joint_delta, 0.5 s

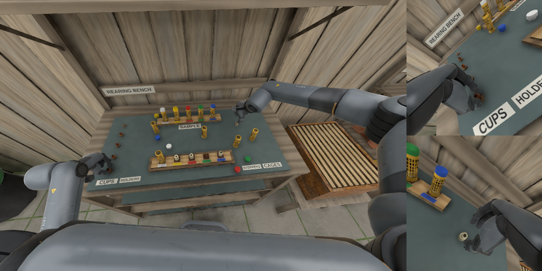R joints 76 56 -90 77 -114 40 -131, 667 -165 80, 0 0 -100, 100 7 0, 38, tips 17 20 124, 26 74 125, 6 74 124, -13 40 66. L joints -31 18 22 130 35 -69 -9, 349 452 40, 0 0 -100, -100 -8 0, 0, tips 16 -34 123, 24 -57 125, 6 -44 71, -13 -40 63. Torso joints 734. Base. Head 3 53. Camera 124 4 621, 60 3 -80, 5 -100 0

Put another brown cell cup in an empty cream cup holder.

R500499500498501499498501t500500500i500500500m500500500r500500500 L561514435544423430595500t502492498i499509497m500500495r500499496 E501500
